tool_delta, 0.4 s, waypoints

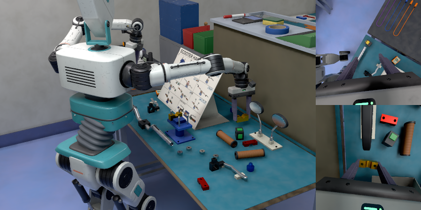R 389 876 1736, 3 99 -10, -95 0 -31, 65. L -188 690 2057, -22 97 11, 45 0 89, 81. Base. Camera 930, -2 41 91, 100 5 0

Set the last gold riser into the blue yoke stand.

R501500492500500500490 L500500500
